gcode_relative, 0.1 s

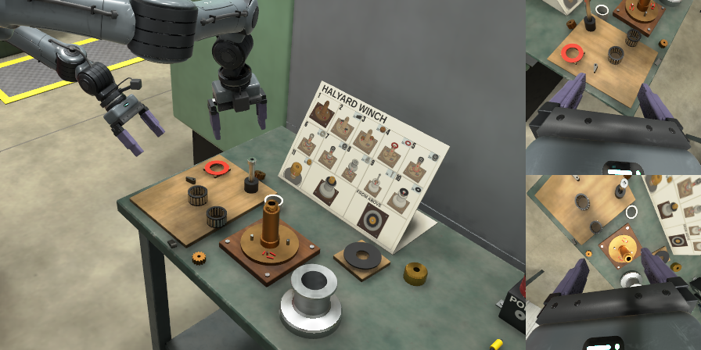R 519 -85 325, 9 12 -99, 99 12 10, 94. L 310 143 157, 58 -40 -71, -57 -82 0, 94. Base. Camera 345 -1229 1050, 16 79 -60, 98 -18 3

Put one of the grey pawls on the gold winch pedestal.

T1 G91 G1 X0.0 Y0.1 Z9.0
T2 G91 G1 X9.8 Y-1.1 Z-3.1 A-0.1 B-0.5 C0.0 S94.0
